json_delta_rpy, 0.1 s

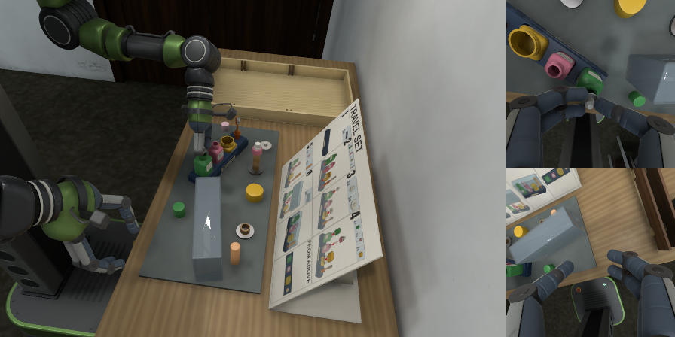R 420 -276 205, 41 12 -90, -21 -95 -22, 45, tips 0 -32 145, 12 31 147, -12 31 147. L 471 67 112, 0 -5 -100, 11 -99 5, 8, tips 0 13 129, 12 -12 130, -12 -13 131. Base. Camera 653 -553 713, -5 69 -72, 99 13 5

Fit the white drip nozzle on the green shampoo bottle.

{"left": {"position": {"x": 0.1, "y": 0.3, "z": -1.4}, "grip": 0.00}}
